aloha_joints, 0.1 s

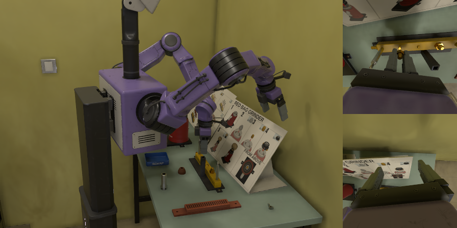R joints 152 39 34 106 96 63 27, 567 -230 333, 44 1 -90, 3 -100 0, 94. L joints 126 -1 40 109 113 45 39, 394 12 87, 0 0 -100, -43 -90 0, 18. Torso joints 840. Base. Camera -346 -1210 814, 40 84 -36, 91 -42 1
[2.197, -0.020, 0.704, 1.902, 1.968, 0.784, 0.680, 0.19, 2.651, 0.676, 0.588, 1.848, 1.672, 1.107, 0.470, 1.00, 0.840, 0.000, 0.000, 0.000]

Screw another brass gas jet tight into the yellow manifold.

[2.166, -0.035, 0.686, 1.885, 1.954, 0.759, 0.696, 0.00, 2.650, 0.675, 0.588, 1.847, 1.673, 1.106, 0.470, 1.00, 0.840, 0.000, 0.000, 0.000]
